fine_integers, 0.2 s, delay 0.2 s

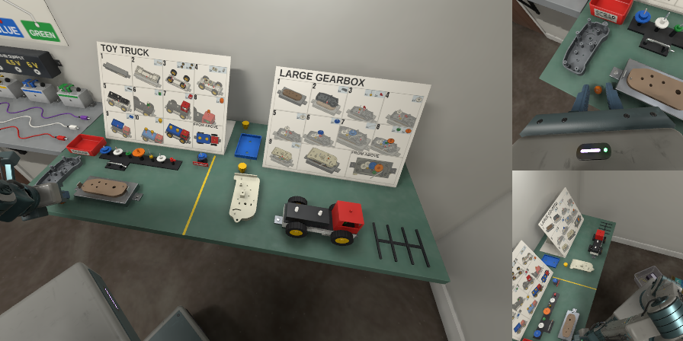R 181 476 28, 28 56 -78, 90 -44 1, 30. Camera 266 -128 550, 51 42 -75, 67 -74 5
18127,47643,2840,-22741,-14135,-8045,3032

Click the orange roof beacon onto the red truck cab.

18270,48004,1643,-22733,-14138,-8038,3032
